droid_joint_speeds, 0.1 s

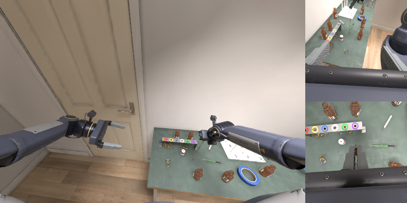R joints 57 5 42 120 142 -29 18, 426 -351 1052, 43 -7 -90, -17 -99 0, 4. L joints -1 9 -16 110 48 81 64, 379 129 1187, 0 -92 -40, -100 -3 7, 110. Torso joints 577. Base. Camera 60 -6 1608, 82 -5 -57, -6 -100 0

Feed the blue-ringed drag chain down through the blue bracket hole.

[-0.06, -0.45, 0.06, -0.34, 0.67, -0.59, -0.22, 1.00, 0.00, 0.00, 0.00, 0.00, 0.00, 0.00, 0.00, 0.00, 0.000, 0.000, 0.000, 0.00]
